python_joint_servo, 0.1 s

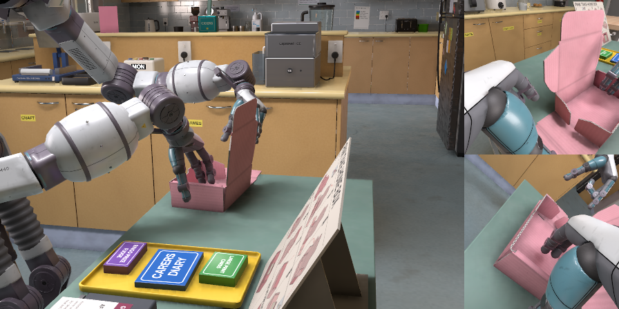R joints 26 27 -27 114 49 -76 -46, 553 -63 842, 21 -3 -98, 18 98 1, 107, tips 22 -4 153, 30 122 155, 6 125 154. L joints 31 42 -16 91 91 -70 -19, 629 256 892, -27 -50 -82, -79 60 -10, 74, tips 22 6 154, 22 -122 155, 9 -54 93. Torso joints 540. Base. Camera 820 -1329 1269, -13 96 -26, 99 13 -2
right.servo_j([0.455, 0.464, -0.476, 1.994, 0.853, -1.319, -0.805])
right.gripper.move(0.107)
right.move_thumb(0.022, -0.004, 0.153)
right.move_index(0.030, 0.122, 0.155)
right.move_middle(0.006, 0.125, 0.154)
left.servo_j([0.549, 0.729, -0.284, 1.589, 1.592, -1.224, -0.340])
left.gripper.move(0.074)
left.move_thumb(0.022, 0.006, 0.154)
left.move_index(0.022, -0.122, 0.155)
left.move_middle(0.009, -0.054, 0.093)
torso.move(0.540)
base.move(0.000, 0.000, 0.000)

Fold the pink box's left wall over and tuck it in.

right.servo_j([0.451, 0.461, -0.478, 1.992, 0.843, -1.314, -0.798])
right.gripper.move(0.097)
right.move_thumb(0.022, 0.002, 0.153)
right.move_index(0.030, 0.116, 0.155)
right.move_middle(0.006, 0.120, 0.154)
left.servo_j([0.542, 0.716, -0.266, 1.575, 1.628, -1.227, -0.457])
left.gripper.move(0.061)
left.move_thumb(0.021, -0.004, 0.154)
left.move_index(0.021, -0.112, 0.155)
